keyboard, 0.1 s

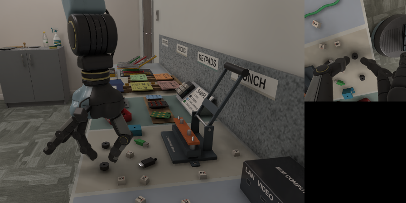R -124 303 492, 0 100 0, -98 0 19, 30, tips 0 -27 175, 30 124 157, 0 26 178, -30 124 158. Camera 351, 0 33 94, 100 1 0

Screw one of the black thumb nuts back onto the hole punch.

> f6 s1
